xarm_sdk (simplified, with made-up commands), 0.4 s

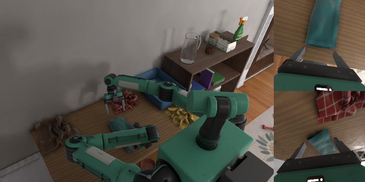R 707 -25 81, -41 13 -91, -27 -96 -1, 100. L 410 9 61, 42 -1 -91, -1 -100 0, 100. Base. Camera -157 535 1158, 57 -49 -66, -62 -78 4
right.set_servo_cartesian([706.9, -25.5, 81.3, -179.1, 25.1, -15.3])
right.set_gripper_position(776)
left.set_servo_cartesian([409.9, 8.7, 61.4, 179.7, -24.7, -0.3])
left.set_gripper_position(769)
base.move(0.0, 0.0, 0.0)

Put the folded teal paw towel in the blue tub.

right.set_servo_cartesian([711.8, -5.2, 72.5, -179.9, 22.1, -2.5])
left.set_servo_cartesian([409.9, 9.0, 61.4, 179.7, -24.7, -0.3])
base.move(0.0, -0.1, 0.0)
